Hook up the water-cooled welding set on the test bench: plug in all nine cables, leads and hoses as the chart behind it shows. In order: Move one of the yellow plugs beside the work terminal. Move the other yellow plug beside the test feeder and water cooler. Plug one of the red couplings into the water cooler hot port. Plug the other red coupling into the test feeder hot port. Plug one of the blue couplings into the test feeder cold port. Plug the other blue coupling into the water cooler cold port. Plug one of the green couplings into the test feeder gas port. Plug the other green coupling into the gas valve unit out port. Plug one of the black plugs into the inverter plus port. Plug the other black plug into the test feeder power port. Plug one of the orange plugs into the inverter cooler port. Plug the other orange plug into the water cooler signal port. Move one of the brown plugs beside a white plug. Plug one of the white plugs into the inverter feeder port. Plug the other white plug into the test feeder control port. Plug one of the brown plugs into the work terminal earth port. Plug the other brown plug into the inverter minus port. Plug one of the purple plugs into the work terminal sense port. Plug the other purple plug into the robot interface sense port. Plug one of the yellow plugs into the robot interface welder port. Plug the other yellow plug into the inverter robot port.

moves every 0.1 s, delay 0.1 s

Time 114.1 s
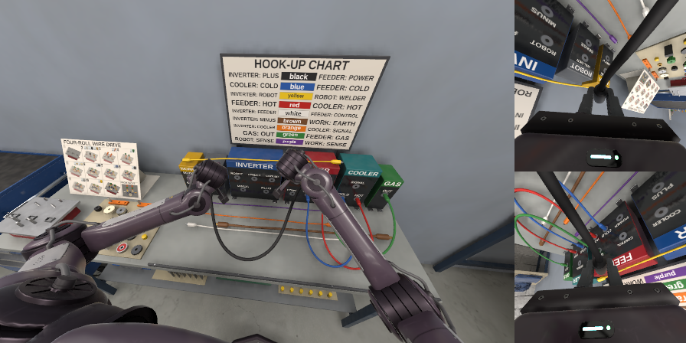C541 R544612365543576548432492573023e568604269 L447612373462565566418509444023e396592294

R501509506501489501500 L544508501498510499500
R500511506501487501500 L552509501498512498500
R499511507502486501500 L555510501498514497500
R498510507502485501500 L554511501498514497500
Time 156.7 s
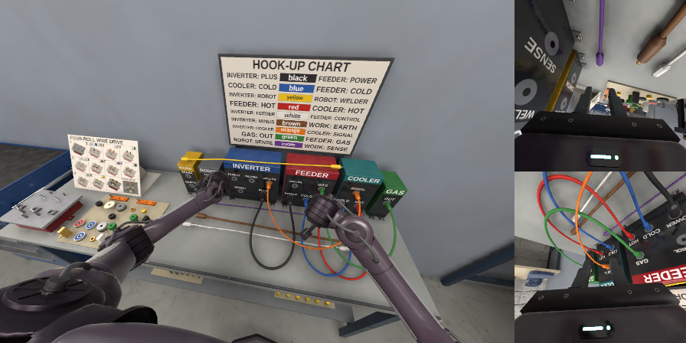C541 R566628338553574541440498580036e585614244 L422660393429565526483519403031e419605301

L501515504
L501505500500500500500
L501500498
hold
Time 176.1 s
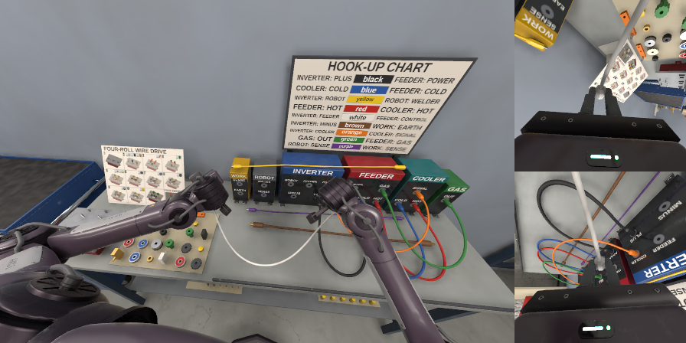C541 R572622342545581538446490584018e578616246 L448607361458555572424522439018e386584289

R528485502497491494500 L554506503495513499500
R527487503497491495500 L554506503495514498500
R526489504497491495500 L553506502495514498500
R523493506499491495500 L552506501496512500500
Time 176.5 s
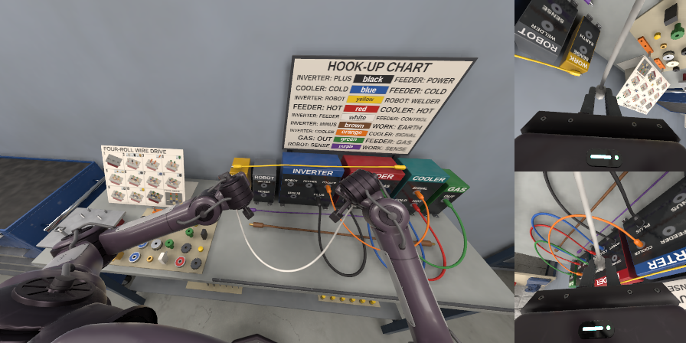C541 R584616344546579541434500575018e579616246 L472610362474562574413519454018e401597296

R519495507501491496500 L552505501497510502500
R517498507501491498500 L552505502497508503500
R515500507502491499500 L551505502497508503500
R514501508502491498500 L551505501497508503500
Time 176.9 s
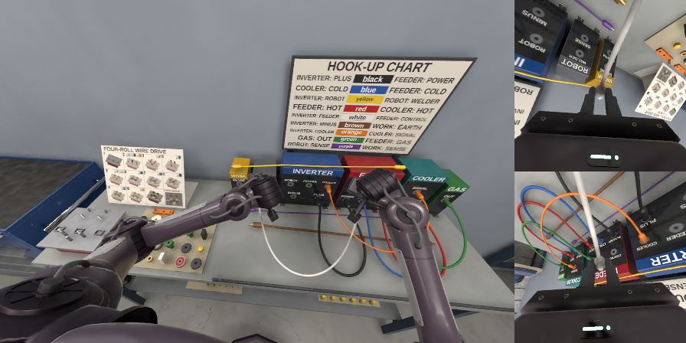C541 R593615348542576549423503563018e580616244 L498613363483565574406512468018e423603305

R513502508502491498500 L551506501497508503500
R512503509502490499500 L551506501497508504500
R511504510502490499500 L551505501497508504500
R510505510502491498500 L550505502497508503500
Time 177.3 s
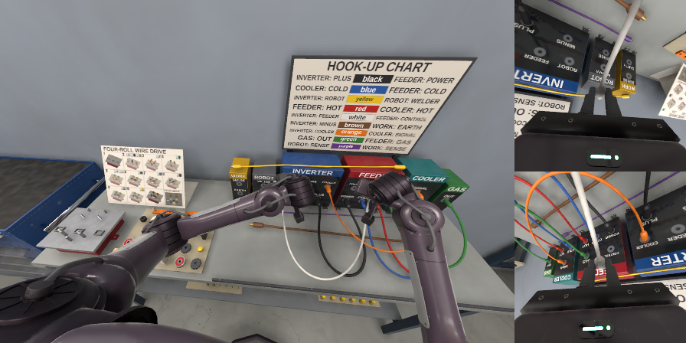C541 R598616352537574555415503553018e580617243 L519615364487567573403505478018e437603309

R510506510503491498500e510495499 L550506502497508503500
R509506510503490498500e510495499 L550506502497508503500
R509509510502490499500e508496500 L548508503497508503500
R509518513501489500500 L540518507497509502500
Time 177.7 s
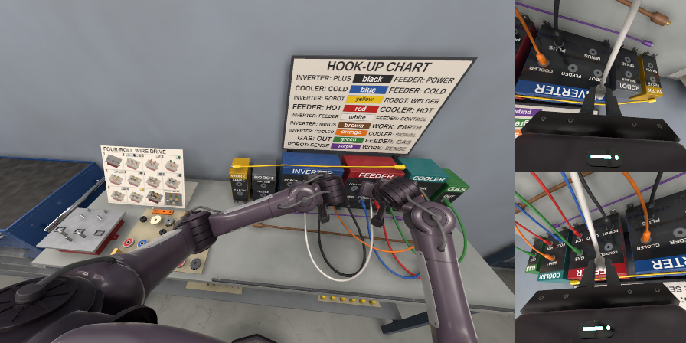C541 R603620357531571563408504540018e583616242 L542619365491570571401499489018e457601309

R508527517499487501500 L531529511497509500500
R505535520498486502500 L519538516498509498500
R503541520498487503500 L510543519498509497500
R502538517498489503500 L505540517498508497500
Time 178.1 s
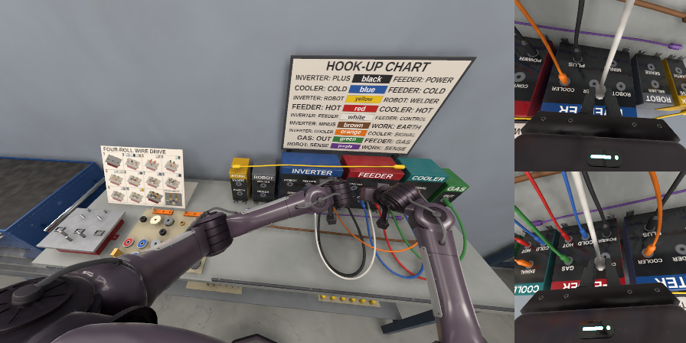C541 R607634366516573567402502521018e585613244 L554633371500573569400497503018e467599307

R501530512498491502500 L504531512498506498500
R499515505499495501500 L501516505
R499503500 L498504500
hold
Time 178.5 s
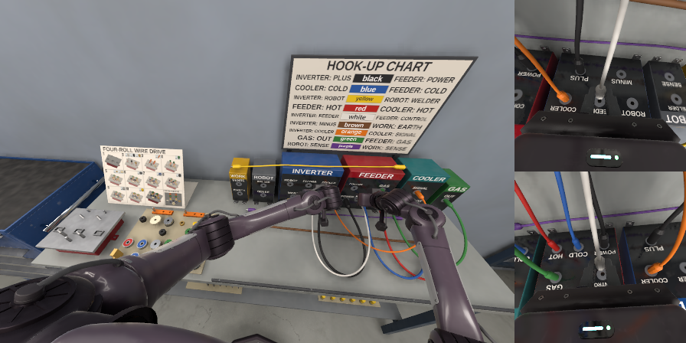C541 R608645370506575566400500510018e586610248 L557644375506574567400500510018e468601305

hold
hold
hold
R498499500 L498499501
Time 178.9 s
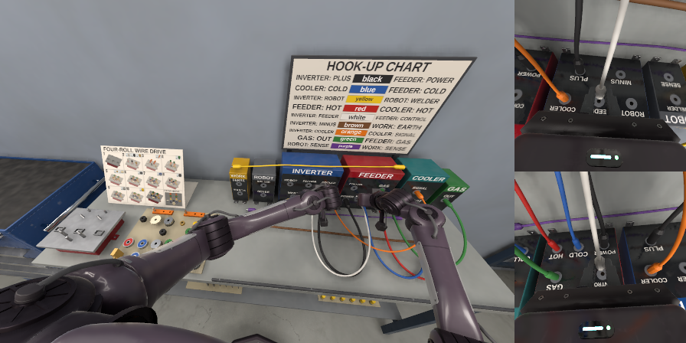C541 R608645370506575566400500510018e587610248 L557644375506574567400500510018e468601306

R497499501 L497499501
L496499501
R497498499
hold
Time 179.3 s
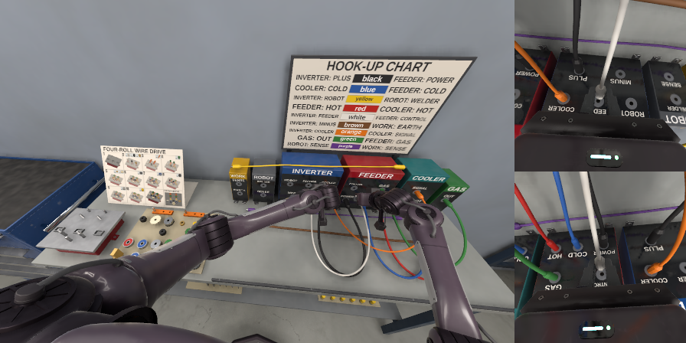C541 R607645371506575566400500510018e586610249 L556644376506574567400500510018e468601306

hold
hold
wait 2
R500496507 L500498507499501500500
R500494515 L501498514
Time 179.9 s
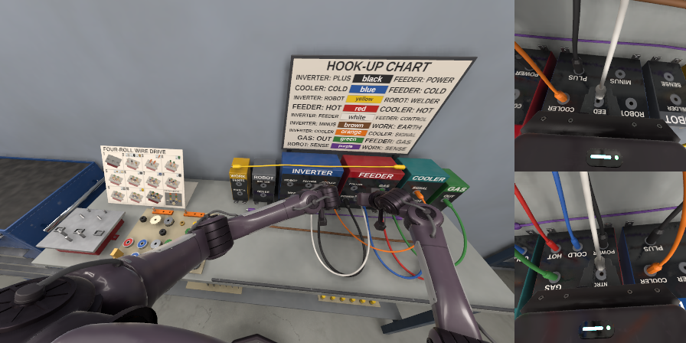C541 R607645371506575566400500510018e586610249 L556644376506574567400500510018e468601306

R500495516 L501498514
R500498512 L500498512
R500498509 L500498509
R499498507 L499498507
